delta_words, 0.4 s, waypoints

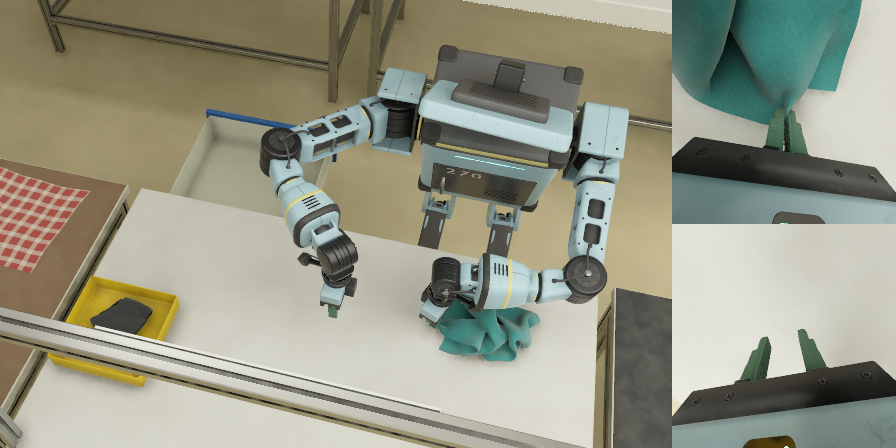R 19 1491 905, 0 100 0, 28 0 96, 39. L 273 1610 930, -1 100 0, -60 0 -80, 4. Base. Camera 2446, 1 79 61, 100 -1 0

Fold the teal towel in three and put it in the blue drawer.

R right 15 down 13 near 4 L right 20 up 53 near 4 cw 15 close 4 B500500500
